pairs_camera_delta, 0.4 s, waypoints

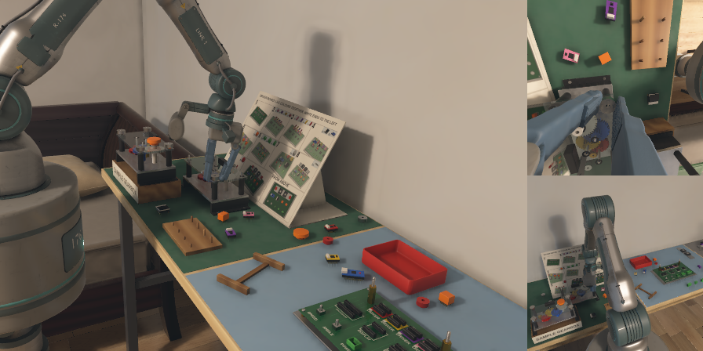R -138 0 1309, -20 93 32, -97 -13 -20, 22. Base. Camera 1363, 5 -94 -35

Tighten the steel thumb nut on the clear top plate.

position x=+2 y=-2 z=+6 rotation rx=-1.8 ry=+32.3 rz=+11.9 grip=-6 | base forward=+0 left=+0 turn_left=+0.0
